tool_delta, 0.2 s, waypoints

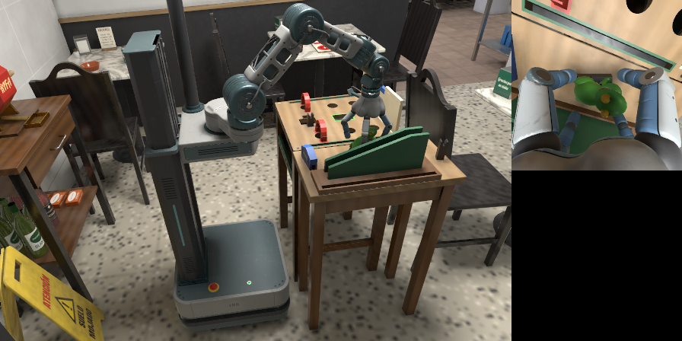R 348 685 1138, -1 100 0, 95 1 -30, 98, tips 0 -58 157, 59 0 158, 0 60 158, -60 0 158. Base. Camera 761, -4 58 81, 100 6 0

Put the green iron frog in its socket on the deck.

R500500528500500500492t500505500i495500500m500495500r505500500 B500500500
